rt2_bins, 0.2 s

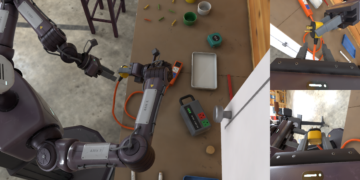R 482 -75 1073, -39 73 -56, 53 -32 -79, 36. L 429 -54 1073, 48 -61 -63, -27 -79 55, 42. Camera 217 -558 2073, 22 35 -91, 78 -62 -5

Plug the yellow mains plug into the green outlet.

0 132 121 129 121 134 91 255 123 133 136 128 128 128 158
